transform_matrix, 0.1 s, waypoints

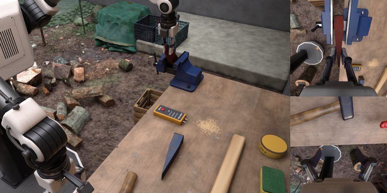R 680 -248 998, 0 0 -100, 0 -100 0, 96. L 603 493 1067, 0 14 -99, 100 0 0, 15. Camera 1018 -436 1583, -39 69 -61, 86 50 1
right matrix: 1.000 0.000 -0.003 0.680 0.000 -1.000 0.000 -0.248 -0.003 0.000 -1.000 0.998; gripper: 0.096
left matrix: -0.004 1.000 -0.001 0.603 0.991 0.004 0.137 0.493 0.137 -0.001 -0.991 1.067; gripper: 0.015

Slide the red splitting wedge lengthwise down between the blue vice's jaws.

right matrix: 1.000 0.000 -0.001 0.681 0.000 -1.000 0.000 -0.247 -0.001 0.000 -1.000 0.999
left matrix: -0.003 1.000 -0.005 0.602 0.935 0.004 0.356 0.479 0.356 -0.004 -0.935 1.033; gripper: 0.000
